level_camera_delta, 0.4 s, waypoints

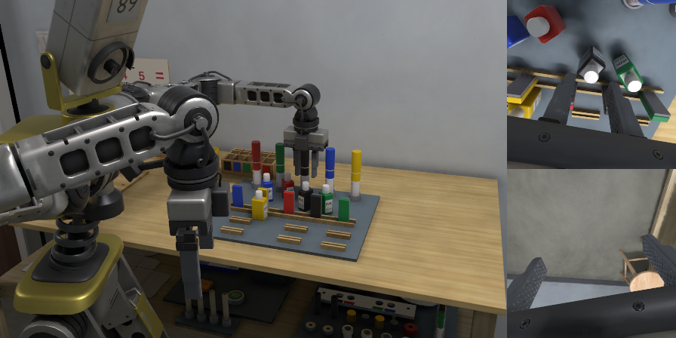R -86 397 629, 0 100 0, 6 0 100, 110. L 122 581 1363, 0 100 0, 91 0 -41, 36. Base. Camera 1524, -1 38 92, 100 4 0

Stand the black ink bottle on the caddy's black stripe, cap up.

R500500500 L500534500500500500500 B500500500
